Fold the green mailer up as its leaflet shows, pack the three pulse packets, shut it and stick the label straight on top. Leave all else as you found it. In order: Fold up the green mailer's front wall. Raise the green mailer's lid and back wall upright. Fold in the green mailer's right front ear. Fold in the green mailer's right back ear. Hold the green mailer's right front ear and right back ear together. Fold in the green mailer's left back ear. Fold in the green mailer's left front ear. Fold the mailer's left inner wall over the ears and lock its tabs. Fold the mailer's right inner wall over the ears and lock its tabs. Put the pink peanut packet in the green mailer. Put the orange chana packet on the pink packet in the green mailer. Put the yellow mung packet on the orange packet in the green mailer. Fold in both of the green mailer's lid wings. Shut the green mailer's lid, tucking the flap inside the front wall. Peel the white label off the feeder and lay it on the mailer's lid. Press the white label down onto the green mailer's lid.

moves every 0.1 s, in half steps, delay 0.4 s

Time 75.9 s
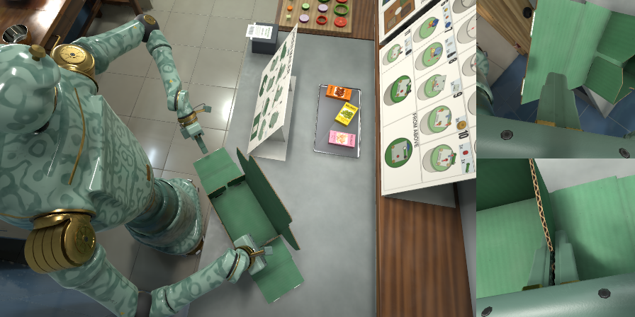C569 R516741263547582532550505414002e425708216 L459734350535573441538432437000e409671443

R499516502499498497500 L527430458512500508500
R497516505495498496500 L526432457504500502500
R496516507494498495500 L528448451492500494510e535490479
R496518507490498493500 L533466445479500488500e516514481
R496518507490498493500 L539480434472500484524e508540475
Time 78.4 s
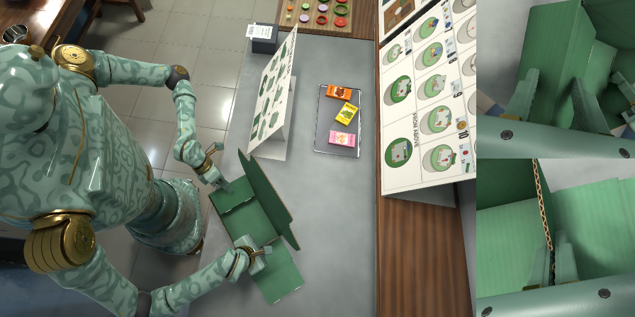C569 R516741263549582529550500414002e425708216 L485731311554579471542445428037e442687396

L511508510532498511500
L513510511533498514500
L510512512534498517505
L506518510533500518500
L505526507531500518506
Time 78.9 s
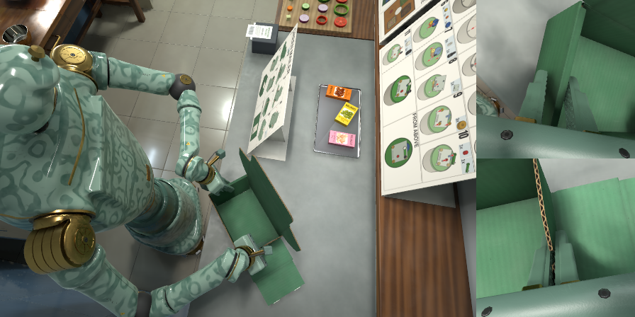C569 R516741262550582528550500413002e425708216 L485733313547588500549473417020e448683383

L501536512530500517500
L497542516528500516500
L495538520519500511500
L496532522510500507478
hold
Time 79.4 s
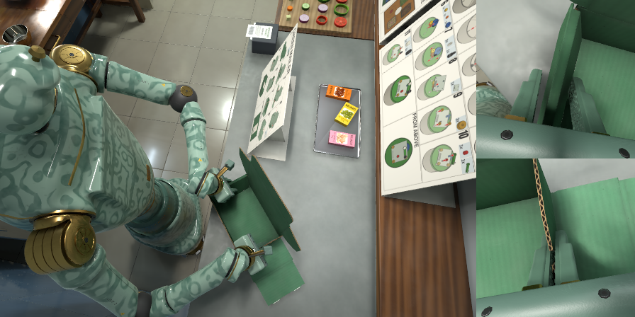C569 R516741262549582528550500413002e425708216 L487737314533591526551505414032e449680367

L496530522505498507500
L498530519
hold
hold
L502522510
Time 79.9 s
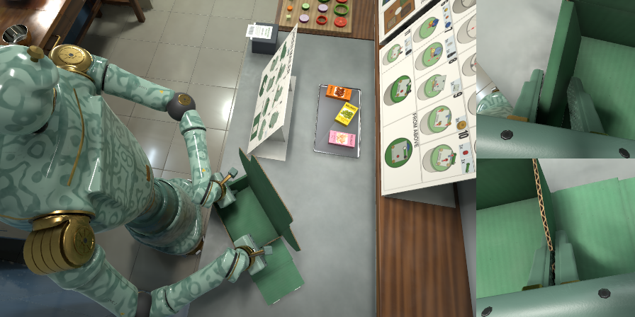C569 R516741262549582528550500413002e425708216 L487738314532590531549512414019e449680367

L502528510509496504509
L502532510
L503530508505496503509
L503528508
L502518505505498503509
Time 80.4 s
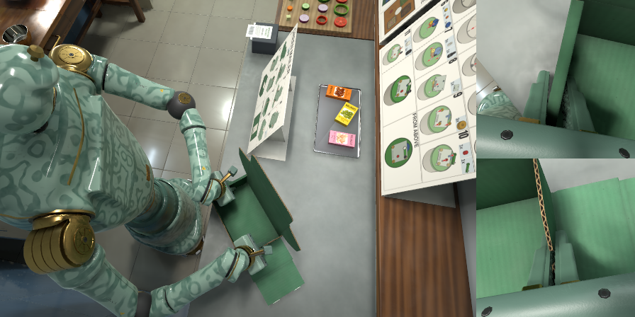C569 R516741263549582528550500413002e425708216 L486740315530590532549514414017e449680365

L502518505505498503500
L502514505504498502509
hold
hold
L503506499494498499504
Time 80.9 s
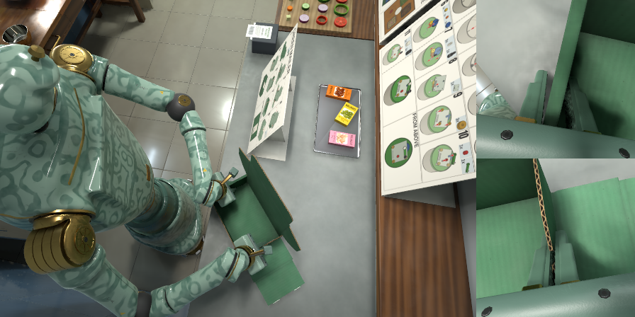C569 R516741263549582528550500413002e425708216 L486743316529590534550516415021e448682365

L502500496483500498510
L501494494476500499500
L502488492478500500500
R496518507501498498500 L501490494487500500500
hold
